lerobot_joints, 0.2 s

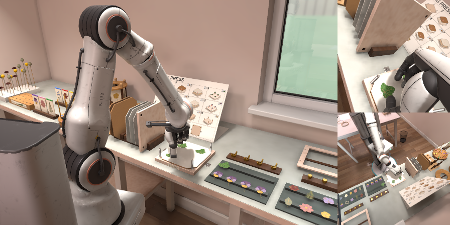R joints 28 11 134 70 32 -123, 520 -111 41, 3 1 -100, 95 31 3, 26, tips 24 33 155, 23 100 156, 9 62 105, -14 57 93, -30 55 84. Torso joints 477. Base. Camera -460 -382 664, 88 25 -39, 27 -96 -2
{"j1.pos": 27.9, "j2.pos": 10.6, "j3.pos": 133.8, "j4.pos": 69.5, "j5.pos": 32.0, "j6.pos": -123.4, "grip.pos": 19, "thumb_x.pos": 23.6, "thumb_y.pos": 32.9, "thumb_z.pos": 154.6, "index_x.pos": 23.4, "index_y.pos": 99.7, "index_z.pos": 156.4, "middle_x.pos": 9.1, "middle_y.pos": 61.6, "middle_z.pos": 105.2, "ring_x.pos": -13.8, "ring_y.pos": 56.9, "ring_z.pos": 93.5, "little_x.pos": -30.1, "little_y.pos": 55.4, "little_z.pos": 84.2, "t1.pos": 477.4, "forward.pos": 0.0, "left.pos": 0.0, "turn_left.pos": 0.0}

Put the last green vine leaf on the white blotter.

{"j1.pos": 28.2, "j2.pos": 6.0, "j3.pos": 132.9, "j4.pos": 58.8, "j5.pos": 32.5, "j6.pos": -109.3, "grip.pos": 19, "thumb_x.pos": 23.1, "thumb_y.pos": 33.4, "thumb_z.pos": 154.6, "index_x.pos": 23.4, "index_y.pos": 99.8, "index_z.pos": 156.4, "middle_x.pos": 9.1, "middle_y.pos": 61.6, "middle_z.pos": 104.8, "ring_x.pos": -13.9, "ring_y.pos": 56.9, "ring_z.pos": 93.3, "little_x.pos": -30.5, "little_y.pos": 55.6, "little_z.pos": 84.2, "t1.pos": 477.3, "forward.pos": 0.0, "left.pos": 0.0, "turn_left.pos": 0.0}
